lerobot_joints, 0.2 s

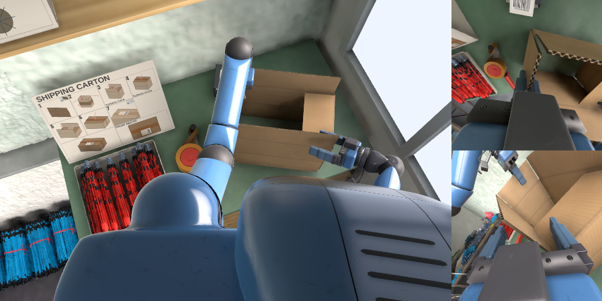R joints 5 9 75 80 -84 -64, 520 -38 263, 18 97 -18, 83 -24 -50, 93. L joints 4 33 75 1 -111 6, 607 252 278, -5 -1 -100, 16 -99 0, 7. Torso joints 840. Base. Camera -25 109 1416, 35 10 -93, 28 -96 0
{"right_j1.pos": 5.5, "right_j2.pos": 8.8, "right_j3.pos": 75.3, "right_j4.pos": 80.3, "right_j5.pos": -84.2, "right_j6.pos": -64.5, "right_grip.pos": 99, "left_j1.pos": 4.1, "left_j2.pos": 32.8, "left_j3.pos": 74.7, "left_j4.pos": 0.6, "left_j5.pos": -110.6, "left_j6.pos": 5.5, "left_grip.pos": 8, "t1.pos": 840.4, "forward.pos": 0.0, "left.pos": 0.0, "turn_left.pos": 0.0}

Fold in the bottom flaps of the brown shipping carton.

{"right_j1.pos": 5.3, "right_j2.pos": 8.7, "right_j3.pos": 74.7, "right_j4.pos": 80.1, "right_j5.pos": -82.9, "right_j6.pos": -67.5, "right_grip.pos": 100, "left_j1.pos": 4.1, "left_j2.pos": 33.0, "left_j3.pos": 74.3, "left_j4.pos": 0.6, "left_j5.pos": -110.3, "left_j6.pos": 6.0, "left_grip.pos": 0, "t1.pos": 840.1, "forward.pos": 0.0, "left.pos": 0.0, "turn_left.pos": 0.0}
